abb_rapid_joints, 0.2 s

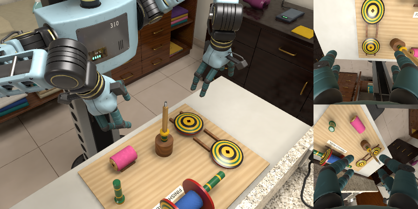R joints 117 58 -95 101 -49 89 88, 432 -167 323, -9 47 -88, -74 56 38, 52, tips 19 -32 131, 19 36 131, -19 36 131, -19 -36 131. L joints 135 32 -126 95 -53 87 -42, 459 168 266, -8 8 -99, -1 -100 -8, 112, tips 19 68 129, 19 -68 129, -19 -68 129, -19 68 129. Torso joints 688. Base. Camera 831 -404 769, -55 49 -68, 66 75 1
T_ROB_R: MoveAbsJ [116.9,58.1,-94.7,100.5,-48.9,88.7,87.5], vmax, fine, tool0;
T_ROB_R: g_MoveTo 52.5;
T_ROB_R: Set_thumb [18.6,-32.5,131.3];
T_ROB_R: Set_index [18.6,36.2,131.5];
T_ROB_R: Set_middle [-18.6,36.2,131.5];
T_ROB_R: Set_ring [-18.6,-36.1,131.5];
T_ROB_L: MoveAbsJ [135.2,32.2,-125.6,95.5,-53.2,86.8,-42.3], vmax, fine, tool0;
T_ROB_L: g_MoveTo 111.7;
T_ROB_L: Set_thumb [18.6,67.9,129.3];
T_ROB_L: Set_index [18.6,-68.5,129.2];
T_ROB_L: Set_middle [-18.6,-68.5,129.2];
T_ROB_L: Set_ring [-18.6,68.4,129.3];
Set_torso [688.5];
Set_base [0.0,0.0,0.0];

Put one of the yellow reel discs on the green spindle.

T_ROB_R: MoveAbsJ [107.7,60.5,-89.4,97.3,-40.6,86.7,56.3], vmax, fine, tool0;
T_ROB_R: g_MoveTo 32.3;
T_ROB_R: Set_thumb [18.6,-22.5,131.3];
T_ROB_R: Set_index [18.6,24.2,131.5];
T_ROB_R: Set_middle [-18.6,24.2,131.5];
T_ROB_R: Set_ring [-18.6,-24.2,131.5];
T_ROB_L: MoveAbsJ [130.8,35.6,-127.7,107.6,-60.3,76.7,-34.5], vmax, fine, tool0;
T_ROB_L: g_MoveTo 105.1;
T_ROB_L: Set_thumb [18.6,58.9,133.3];
T_ROB_L: Set_index [18.6,-54.5,134.2];
T_ROB_L: Set_middle [-18.6,-54.5,134.2];
T_ROB_L: Set_ring [-18.6,54.4,134.3];
Set_base [-0.1,-0.1,0.0];
